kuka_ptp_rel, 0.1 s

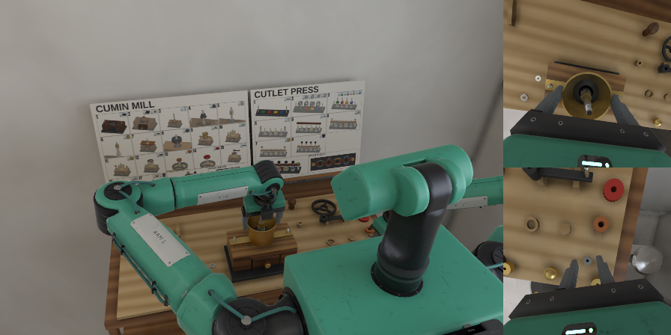R joints 105 68 -123 129 -110 61 51, 478 -304 51, 25 7 -97, 26 -96 0, 35. L joints 99 31 -97 114 -99 81 82, 546 71 159, 26 -3 -97, -4 -100 2, 91. Torso joints 643. Camera -290 343 932, 80 -23 -55, -27 -96 0

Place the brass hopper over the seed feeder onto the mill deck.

L: PTP_REL {A1 -0.06, A2 -0.03, A3 -0.20, A4 0.17, A5 -0.58, A6 -0.10, A7 0.25}
L: GRIP(103.4)
